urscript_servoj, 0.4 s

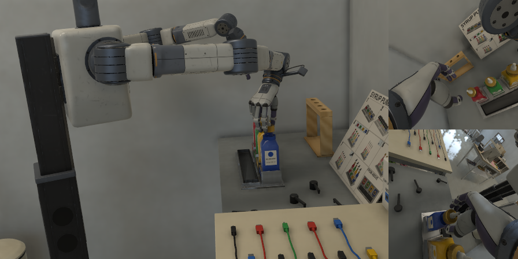R joints 87 9 -100 53 104 -115 -165, 564 -114 195, 0 1 -100, -86 -51 0, 46, tips 15 16 124, 24 77 126, 7 78 126, -10 40 66, -21 39 59. L joints 91 37 -83 86 73 -65 29, 667 135 323, 0 0 -100, -92 39 0, 49, tips 16 -15 124, 24 -79 125, 6 -79 126, -10 -41 66, -21 -39 60. Torso joints 730. Base. Camera -142 -1372 587, 32 91 -26, 93 -36 -9
servoj([1.5132, 0.1493, -1.7490, 0.9264, 1.8067, -2.0106, -2.8768]) # right
rq_move(132) # right
set_thumb([0.015, 0.016, 0.124]) # right
set_index([0.024, 0.077, 0.126]) # right
set_middle([0.007, 0.078, 0.126]) # right
set_ring([-0.010, 0.040, 0.066]) # right
set_little([-0.021, 0.039, 0.059]) # right
servoj([1.5830, 0.6460, -1.4481, 1.4984, 1.2722, -1.1283, 0.5059]) # left
rq_move(124) # left
set_thumb([0.016, -0.015, 0.124]) # left
set_index([0.024, -0.079, 0.125]) # left
set_middle([0.006, -0.079, 0.126]) # left
set_ring([-0.010, -0.041, 0.066]) # left
set_little([-0.021, -0.039, 0.060]) # left
set_torso([0.730])
set_base([0.000, 0.000, 0.0000])

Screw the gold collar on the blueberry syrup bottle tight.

servoj([1.5081, 0.1482, -1.7418, 0.9148, 1.8109, -2.0114, -2.8523]) # right
rq_move(175) # right
set_thumb([0.015, 0.023, 0.124]) # right
set_index([0.023, 0.070, 0.126]) # right
set_middle([0.007, 0.072, 0.126]) # right
set_little([-0.021, 0.039, 0.060]) # right
set_thumb([0.015, -0.015, 0.124]) # left
set_middle([0.006, -0.079, 0.125]) # left
set_base([0.000, 0.000, 0.0003])
